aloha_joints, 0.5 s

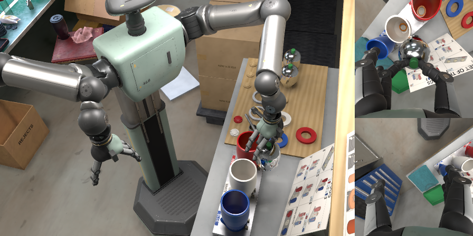R joints -2 135 22 124 -73 46 51, 384 -351 1368, -1 0 -100, 0 100 0, 126, tips 0 -75 145, 23 74 147, 0 74 147, -23 74 147. L joints 115 27 -119 94 -71 21 56, 564 162 1179, -1 0 -100, 17 99 0, 15, tips 0 17 144, 23 -78 145, 0 -15 146, -23 -78 145. Torso joints 921. Base. Camera 1048 -481 2300, -56 32 -76, 62 78 -12
[2.010, 0.465, -2.078, 1.648, -1.241, 0.369, 0.978, 0.12, 0.000, 0.017, 0.144, 0.023, -0.078, 0.145, 0.000, -0.015, 0.146, -0.023, -0.078, 0.145, -0.028, 2.363, 0.380, 2.166, -1.283, 0.807, 0.887, 1.00, 0.000, -0.075, 0.145, 0.023, 0.074, 0.147, 0.000, 0.074, 0.147, -0.023, 0.074, 0.147, 0.921, 0.000, 0.000, 0.000]

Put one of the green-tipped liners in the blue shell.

[1.991, 0.163, -2.008, 1.429, -1.265, 0.458, 1.078, 0.00, 0.000, -0.008, 0.131, 0.023, -0.078, 0.145, 0.000, 0.022, 0.123, -0.023, -0.078, 0.145, -0.027, 2.361, 0.379, 2.167, -1.283, 0.806, 0.887, 1.00, 0.000, -0.075, 0.145, 0.023, 0.074, 0.147, 0.000, 0.074, 0.147, -0.023, 0.074, 0.147, 0.922, 0.000, 0.000, 0.000]
